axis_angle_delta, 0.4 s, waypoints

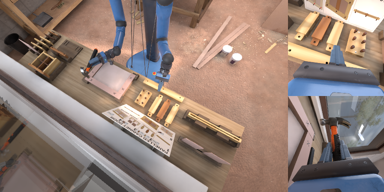R 570 -137 902, 92 -38 11, -5 16 99, 28. L 469 420 853, 74 17 -65, 21 -98 -1, 0. Base. Camera 813 585 1739, -26 -25 -93, -54 84 -7

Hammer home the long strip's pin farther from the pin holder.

right position: -0.5 0.0 1.9; rotation: 0.31 -0.95 0.08 3.3; gripper: 0.0
left position: 0.0 0.0 0.0; gripper: 0.0
